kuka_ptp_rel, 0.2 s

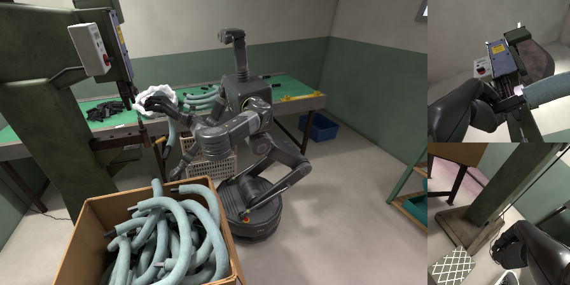R joints 27 14 -47 49 -7 -10 41, 509 -134 407, 17 6 -98, 93 31 18, 0, tips 15 41 124, 21 51 126, 4 50 125, -13 51 122, -28 53 110. L joints 109 44 -109 133 -38 -86 121, 520 80 1126, 94 -33 -7, -12 -14 -98, 15, tips 15 -31 124, 18 -59 124, 3 -62 125, -12 -64 122, -28 -58 109. Torso joints 197. Base. Camera 403 977 1494, -15 -81 -57, -97 22 -7

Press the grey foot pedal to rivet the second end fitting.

R: PTP_REL {A1 0.01, A2 0.56, A3 -0.16, A4 1.42, A5 -0.74, A6 -0.65, A7 0.93}
L: PTP_REL {A1 1.61, A2 0.32, A3 0.88, A4 0.71, A5 1.56, A6 0.30, A7 -0.71}
L: GRIP(0.0)
SET_torso({t1 -7.4})
